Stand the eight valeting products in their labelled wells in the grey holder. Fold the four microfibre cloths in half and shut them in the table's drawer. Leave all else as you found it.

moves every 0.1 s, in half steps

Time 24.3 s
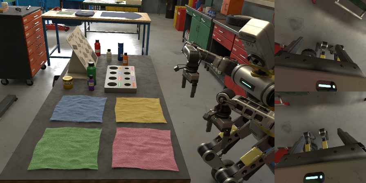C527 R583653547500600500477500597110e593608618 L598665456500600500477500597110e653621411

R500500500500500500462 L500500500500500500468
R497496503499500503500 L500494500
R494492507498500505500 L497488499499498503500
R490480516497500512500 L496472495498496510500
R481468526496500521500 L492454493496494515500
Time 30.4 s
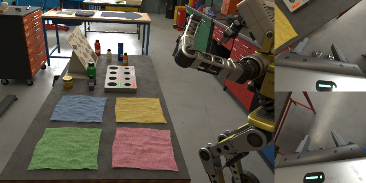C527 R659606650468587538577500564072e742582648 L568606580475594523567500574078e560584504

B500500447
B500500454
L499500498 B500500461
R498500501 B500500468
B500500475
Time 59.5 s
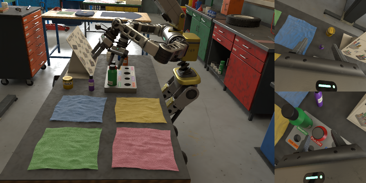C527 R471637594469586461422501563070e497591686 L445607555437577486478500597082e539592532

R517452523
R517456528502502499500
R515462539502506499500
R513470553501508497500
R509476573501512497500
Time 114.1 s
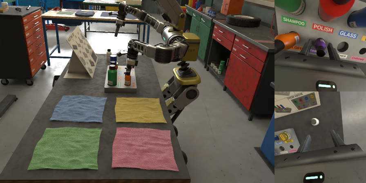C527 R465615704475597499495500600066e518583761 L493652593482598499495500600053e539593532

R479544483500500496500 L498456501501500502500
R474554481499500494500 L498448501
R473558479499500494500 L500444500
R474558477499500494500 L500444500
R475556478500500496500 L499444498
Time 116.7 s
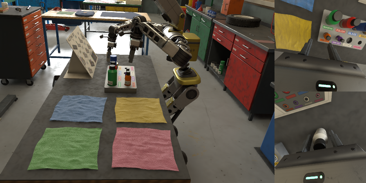C527 R451656696482598499496500600058e507598752 L497613559482598500495499600053e561592525

hold
R500500500500500500496
hold
R500500500500500500496
hold
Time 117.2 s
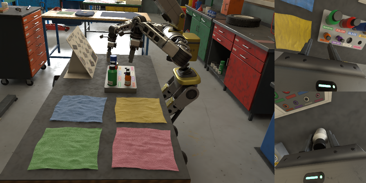C527 R451656696482598499496500600046e507598752 L497613559482598500495499600053e561592525

R500500500500500500496
hold
R500500500500500500496
hold
R500500500500500500496
R500500500500500500505
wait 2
R500494500
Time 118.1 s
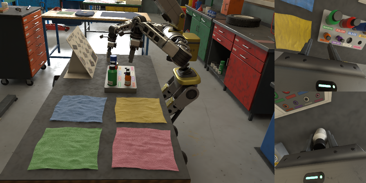C527 R451656696482598499496500600040e507598752 L497613559482598500495499600053e561592525

R500484500
R500468500
R500458500
R500450500
R501446497
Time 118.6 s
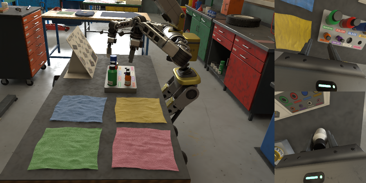C527 R451648696482598499496500600040e507595752 L497613559482598500495499600053e561592525

R507450490
R515458480499498498500
R528468465500496500500
R541478451500496500500
R550484440500496500500
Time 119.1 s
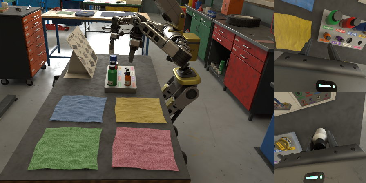C527 R459637687482598498493500600040e506590750 L497613559482598500495499600053e561592525

R555486436500496500500e489478476
R556486435500494500500
R555488436
R555488436499496498500
R554488434499494498500
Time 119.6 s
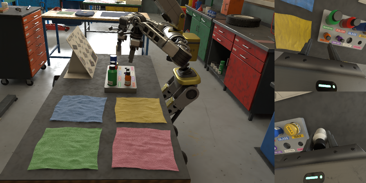C527 R472634671483598498490500599040e502586741 L497613559482598500495499600053e561592525

R554488434500494500500
R551488433500496500500
R546492431500496500500
R536498429500494500500
R525504425
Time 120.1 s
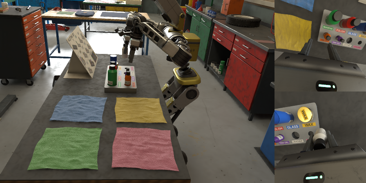C527 R485632650483598497484500599040e497582726 L497613559482598500495499600053e561592525

R518508422499496498500
R515510421500496500500
R513510422498496501500
R513510422498496501500
R513512422500496500500
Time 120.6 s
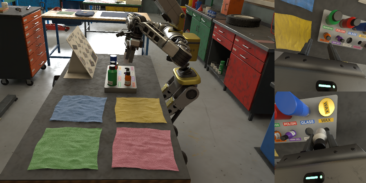C527 R489635629483599497481500598040e495583705 L497613559482598500495499600053e561592525

R515512425500496500500
R512512433498496501500
R506516451
R504520470500498500500
R501522487
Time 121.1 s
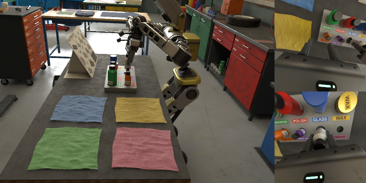C527 R491640615483599496479500598040e497585690 L497613559482598500495499600053e561592525

R500524496
R497524499
R497522499
R498516501
R500510500
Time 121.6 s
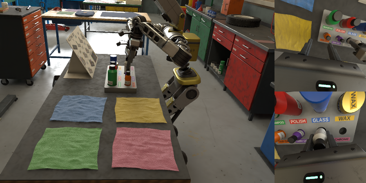C527 R491645615483598496478500598040e496588689 L497613559482598500495499600053e561592525

hold
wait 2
R501500502
R501502502
R499504503
R499506503
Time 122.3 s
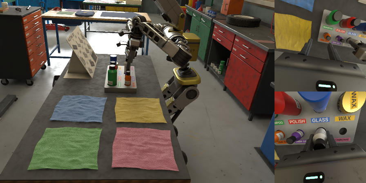C527 R491646615483598496479500598040e496589689 L497613559482598500495499600053e561592525

R501508502
R502510499
R500510500
R500508500
R500506500
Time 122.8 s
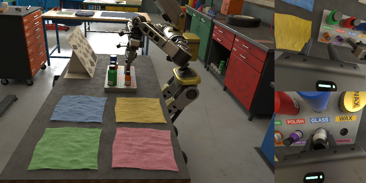C527 R491649615483598496479500598040e496590689 L497613559482598500495499600053e561592525

R500504500
hold
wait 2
R500502500
R500506500
R500510500
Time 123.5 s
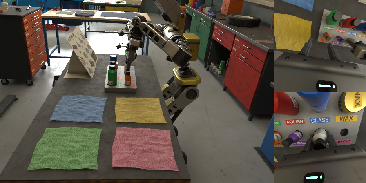C527 R491650615483599496479500598040e496590689 L497613559482598500495499600053e561592525

R502514499
R502516499
R500516500
R500512500
R500506500
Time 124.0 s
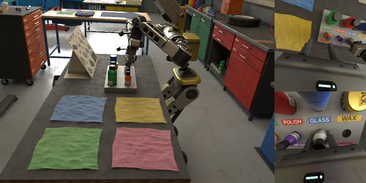C527 R491654615483598496479500598040e496592689 L497613559482598500495499600053e561592525

R500502500
hold
hold
R500502500500500500519
hold
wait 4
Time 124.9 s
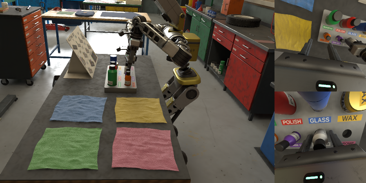C527 R491654615483598496479500598059e496593689 L497613559482598500495499600053e561592525

R500494500500500500496
R500484500
R498470501
R498458501500500500496
R500450500
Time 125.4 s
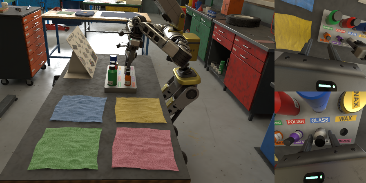C527 R491648615483598496478500598051e496590689 L497613559482598500495499600053e561592525

R500446500
R500444500
R500446504499502498500
R498454514499506498500
R494462525499512498500e502474523
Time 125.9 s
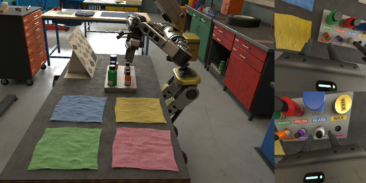C527 R491634617484599496480501598051e497583691 L497613559482598500495499600053e561592525

R490476542499520498500
R488484556499526498500
R486490566500530496500
R485492568500532496500
R487492567500532496500
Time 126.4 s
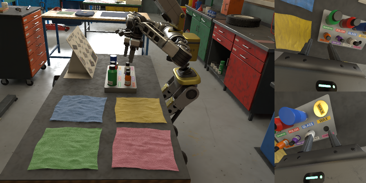C527 R487629634486599499508502600051e496580704 L497613559482598500495499600053e561592525

R486492566500532496500
R486490566498532496500
R487492567498532496500
R487492567499532494500
R484492566499532494500
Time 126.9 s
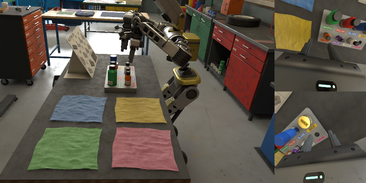C527 R483627652491600502537502593051e497579721 L497613559482598500495499600053e561592525

R486492566500530496500
R487492567500530496500
R486492566500532496500
R485492564498532496500e521494552
R483494560498530496500e520500550
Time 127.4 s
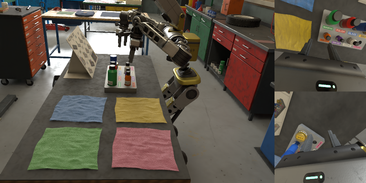C527 R479625670495600502563501578051e501580736 L497613559482598500495499600053e561592525

R482494557497530497500e519506546
R478498549494532496500e519508542
R478502543492532497500
R476502539490530498500
R476502539490530498500
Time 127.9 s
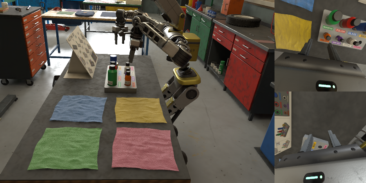C527 R473625682498600496583504556051e506582747 L497613559482598500495499600053e561592525

R476502539491530500500
R476502539491530500500
R474502540490530498500
R474502540490530498500
R475502537490530498500
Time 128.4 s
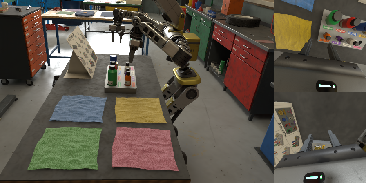C527 R467625693497599488595506530051e511585755 L497613559482598500495499600053e561592525

R475502537490530498500
R474502540490530498500
R474502540491530500500
R476502539491530500500
R474502540490530498500
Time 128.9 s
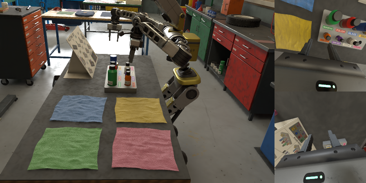C527 R460626704494598480600506501051e516588761 L497613559482598500495499600053e561592525

R474502540490530498500
R473500538490530498500
R474500540491530500500
R474502540491530500500
R474502540490530498500
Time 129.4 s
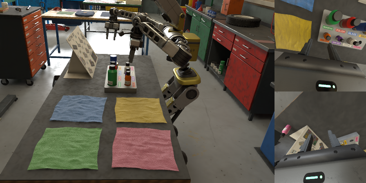C527 R453626715489596473596503472051e519591764 L497613559482598500495499600053e561592525

R473502538488530499500e514500511
R469506534489530500500
R465508529489528505500
R459514521486526508500
R452518515485524511500
